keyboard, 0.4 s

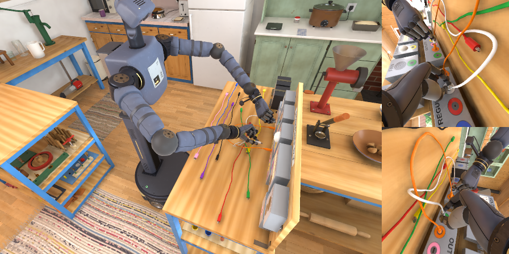R 279 772 657, 76 57 -31, 38 0 93, 1, tips 15 35 124, 16 58 125, 7 45 63, -10 43 56, -22 42 51. L 404 770 800, 79 54 -30, 35 0 94, 0, tips 9 -44 121, 24 -51 123, 7 -45 63, -10 -43 56, -22 -42 51. Base. Camera 1691, -5 70 71, 100 7 0

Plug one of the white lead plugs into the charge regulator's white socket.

R> x1 L> d1 thumb 0 10 5 index -2 -9 6 ring 0 0 1
